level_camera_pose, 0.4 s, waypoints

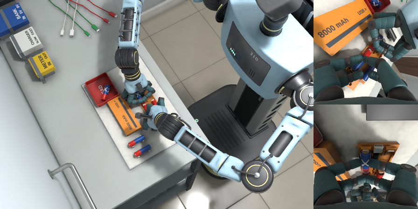R -72 1324 580, 18 93 -33, 86 1 51, 11, tips 19 -15 108, 19 12 107, -19 4 106, -19 -4 106. L -40 1302 530, -34 75 57, 23 -52 82, 0, tips 1 0 132, 19 -13 106, -19 -12 106, -19 12 105. Base. Camera 1340, -1 92 39, 100 1 0
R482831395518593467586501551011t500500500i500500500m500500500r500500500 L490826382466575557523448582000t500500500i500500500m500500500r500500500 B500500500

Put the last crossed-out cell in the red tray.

R482830395519593467586500551000t500519481i500477475m500479473r500521475 L490828382467576556523449583000t499492496
